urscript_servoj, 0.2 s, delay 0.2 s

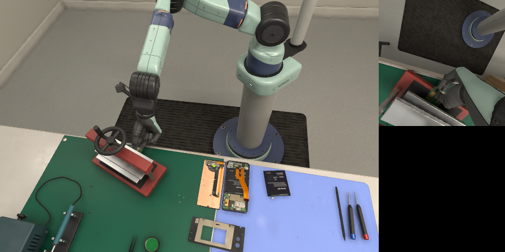R joints -139 -71 -100 90 101 -62 24, 660 62 28, 76 34 -55, -50 -23 -84, 1, tips 16 40 123, 23 56 124, 6 56 124, -10 40 62, -21 40 55. Camera 671 524 742, -24 -50 -83, -83 55 -9
servoj([-2.4209, -1.2433, -1.7489, 1.5757, 1.7586, -1.0794, 0.4204])
rq_move(251)
set_thumb([0.016, 0.040, 0.123])
set_index([0.023, 0.056, 0.124])
set_middle([0.006, 0.056, 0.124])
set_ring([-0.010, 0.040, 0.062])
set_little([-0.021, 0.040, 0.055])

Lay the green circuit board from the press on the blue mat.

servoj([-2.3485, -1.2159, -1.7269, 1.6706, 1.7625, -1.0726, 0.4455])
rq_move(255)
set_thumb([0.017, 0.049, 0.120])
set_index([0.023, 0.052, 0.123])
set_middle([0.005, 0.051, 0.122])
set_ring([-0.010, 0.040, 0.059])
set_little([-0.021, 0.040, 0.053])
